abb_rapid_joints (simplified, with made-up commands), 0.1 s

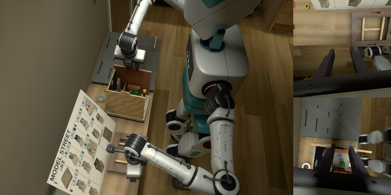R joints 126 3 -115 89 126 -92 173, 392 -52 236, -7 -33 -94, -98 18 1, 39. L joints 102 88 -95 113 93 -96 25, 360 440 158, 0 0 -100, 0 -100 0, 45. Torso joints 358. Base. Camera 360 806 1207, -3 -57 -82, -100 -3 6
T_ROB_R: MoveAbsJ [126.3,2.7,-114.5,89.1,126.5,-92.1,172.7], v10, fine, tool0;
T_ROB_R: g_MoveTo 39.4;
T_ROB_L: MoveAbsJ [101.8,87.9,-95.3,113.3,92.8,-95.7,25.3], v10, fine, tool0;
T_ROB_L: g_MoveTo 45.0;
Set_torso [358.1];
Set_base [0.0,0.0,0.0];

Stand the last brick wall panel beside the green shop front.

T_ROB_R: MoveAbsJ [126.6,2.1,-115.3,89.3,126.6,-91.5,172.9], v40, fine, tool0;
T_ROB_R: g_MoveTo 30.3;
